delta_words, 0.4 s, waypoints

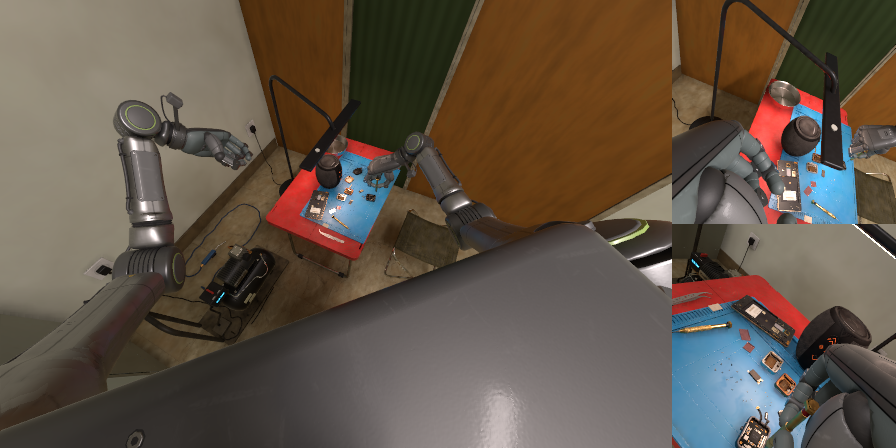R 169 728 625, 1 100 -1, -98 1 20, 0, tips 20 43 128, 22 65 130, 8 54 74, -12 52 66, -26 50 60. L -252 463 486, 74 59 -31, -7 -38 -92, 10, tips 21 -36 128, 21 -76 130, 7 -52 88, -12 -48 79, -25 -47 71. Camera 804, 0 85 52, 100 0 0

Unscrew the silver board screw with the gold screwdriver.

R right 2 up 1 away 1 cw 42t501510495i502490494m500499501r501500500l501500500 L right 0 open 1t500500500i500500500m500500500r500500500l500500500
